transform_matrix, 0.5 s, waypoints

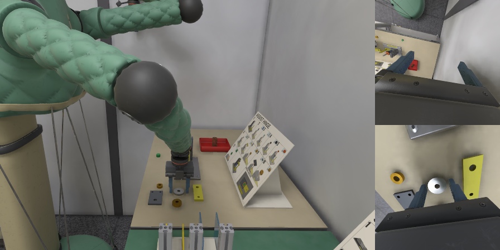R 588 -124 14, 0 0 -100, 100 1 0, 55. L 302 576 641, 0 0 -100, 0 100 0, 110. Base. Camera 586 -992 602, 3 94 -33, 100 -2 3
right matrix: -0.009 1.000 -0.003 0.588 1.000 0.009 0.000 -0.124 0.001 -0.003 -1.000 0.014; gripper: 0.055
left matrix: -1.000 0.000 -0.002 0.302 0.000 1.000 0.000 0.576 0.002 0.000 -1.000 0.641; gripper: 0.110
base: 0.000 0.000 0.000

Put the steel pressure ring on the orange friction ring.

right matrix: -0.009 1.000 -0.003 0.588 1.000 0.009 0.001 -0.124 0.001 -0.003 -1.000 0.023; gripper: 0.033
left matrix: -1.000 0.000 -0.002 0.301 0.000 1.000 0.000 0.576 0.002 0.000 -1.000 0.641
